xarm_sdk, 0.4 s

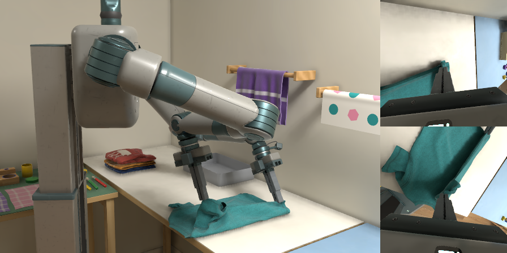R 346 22 108, 25 -19 -95, 74 -59 32, 2. L 639 125 48, 27 -44 -86, 41 -76 51, 2. Base. Camera 193 -1339 631, 8 98 -20, 100 -8 1
right.set_servo_cartesian([346.2, 22.5, 108.4, 161.4, -0.2, 51.8])
right.set_gripper_position(15)
left.set_servo_cartesian([639.2, 125.0, 48.3, 149.2, -1.5, 29.3])
left.set_gripper_position(16)
base.move(0.0, 0.0, 0.0)

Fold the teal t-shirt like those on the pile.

right.set_servo_cartesian([328.8, 51.5, 76.0, 152.7, 0.1, 56.9])
right.set_gripper_position(36)
left.set_servo_cartesian([634.2, 136.0, 38.7, 139.8, -0.7, 29.4])
left.set_gripper_position(0)
